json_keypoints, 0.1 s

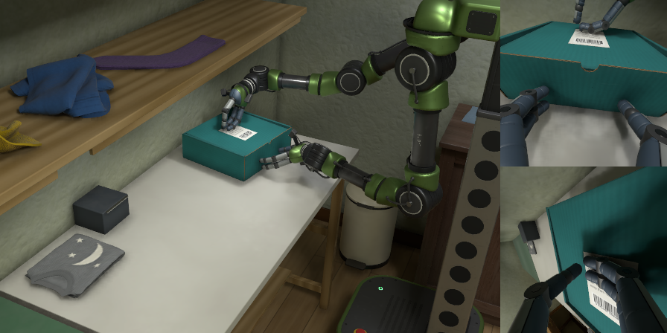R 746 39 114, 11 68 -72, -11 -71 -69, 2, tips 0 -11 146, 12 8 146, -12 9 146. L 557 46 42, 90 -11 -42, -12 -99 0, 100, tips 0 59 145, 12 -58 146, -12 -58 146. Base. Camera -144 1739 1040, 37 -79 -49, -90 -44 3
{"right": {"points": [732.8, -42.8, 200.5, 746.9, 47.3, 121.7, 744.4, 31.4, 106.3], "thumb": [0.0, -11.0, 145.6], "index": [11.5, 7.9, 146.3], "middle": [-11.5, 8.7, 145.6]}, "left": {"points": [448.9, 59.3, 91.9, 549.6, -13.8, 41.6, 564.4, 105.5, 41.5], "thumb": [0.0, 59.3, 145.3], "index": [11.5, -57.8, 146.5], "middle": [-11.5, -58.2, 146.4]}, "base": [0.0, 0.0, 0.000]}

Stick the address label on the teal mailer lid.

{"right": {"points": [729.7, -69.9, 198.4, 744.2, 22.0, 121.4, 741.1, 2.6, 102.5], "thumb": [0.0, -11.2, 145.7], "index": [11.5, 13.6, 148.1], "middle": [-11.5, 12.7, 147.6]}, "left": {"points": [449.2, 59.0, 91.8, 549.9, -14.0, 41.5, 564.6, 105.2, 41.5], "thumb": [0.0, 59.4, 145.4], "index": [11.5, -57.9, 146.4], "middle": [-11.5, -58.5, 146.3]}, "base": [-0.1, -0.1, 0.000]}
